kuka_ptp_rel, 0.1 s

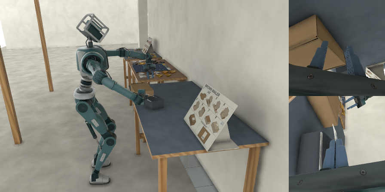R joints 73 81 -108 82 5 68 -33, 423 -356 949, 32 93 -18, 7 16 98, 0. L joints 84 37 -90 74 -68 67 87, 559 132 947, 1 -51 -86, 84 -47 28, 36. Torso joints 408. Base. Camera 196 -2062 1567, 13 93 -34, 99 -14 -2

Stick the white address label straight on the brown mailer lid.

R: PTP_REL {A1 0.71, A2 4.06, A3 0.91, A4 6.11, A5 -1.56, A6 -3.26, A7 2.28}
R: GRIP(0.2)
L: PTP_REL {A1 1.56, A2 -0.87, A3 -0.96, A4 1.98, A5 -2.65, A6 1.57, A7 -2.41}
